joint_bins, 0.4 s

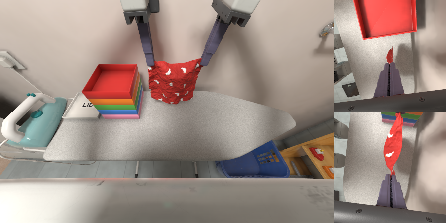R joints 105 31 -79 83 -73 102 146, 492 -122 1137, 0 18 -98, 100 0 0, 2. L joints 120 16 -101 75 -60 93 -33, 492 56 1137, 0 -6 -100, 100 0 0, 2. Torso joints 384. Base. Head 0 55. Camera 142 0 1342, 57 0 -82, 0 -100 0

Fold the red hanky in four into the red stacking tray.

127 130 128 130 127 126 127 0 128 127 127 130 126 126 129 0 128 128 128 128 128 128
